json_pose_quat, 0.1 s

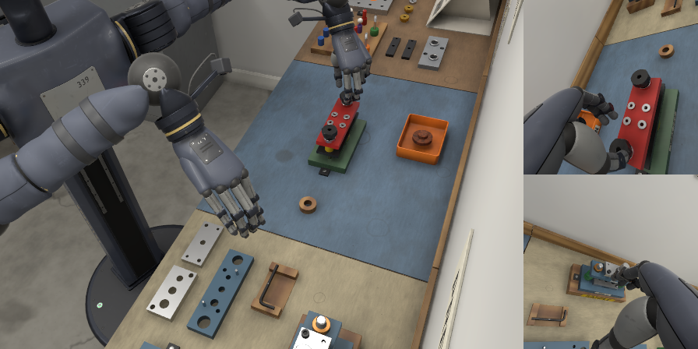R 573 37 312, 0 0 -100, 100 0 0, 96, tips 15 -12 123, 21 106 124, 4 106 125, -13 107 122, -28 104 102. L 398 518 143, 0 0 -100, -91 41 0, 45, tips 16 -17 125, 24 -77 126, 6 -77 126, -10 -41 66, -21 -40 59. Camera 1002 -218 915, -54 40 -74, 68 73 -10
{"right": {"position": [0.573, 0.037, 0.312], "rotation": [0.000, -0.707, -0.707, 0.000], "gripper": 0.096, "thumb": [0.015, -0.012, 0.123], "index": [0.021, 0.106, 0.124], "middle": [0.004, 0.106, 0.125], "ring": [-0.013, 0.107, 0.122], "little": [-0.028, 0.104, 0.102]}, "left": {"position": [0.398, 0.518, 0.143], "rotation": [0.001, 0.541, -0.841, 0.002], "gripper": 0.045, "thumb": [0.016, -0.017, 0.125], "index": [0.024, -0.077, 0.126], "middle": [0.006, -0.077, 0.126], "ring": [-0.010, -0.041, 0.066], "little": [-0.021, -0.040, 0.059]}}

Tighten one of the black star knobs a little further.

{"left": {"position": [0.392, 0.532, 0.128], "rotation": [-0.002, 0.581, -0.814, 0.001], "gripper": 0.043, "thumb": [0.015, -0.020, 0.125], "index": [0.024, -0.073, 0.126], "middle": [0.006, -0.074, 0.126], "ring": [-0.010, -0.041, 0.065], "little": [-0.021, -0.039, 0.060]}}
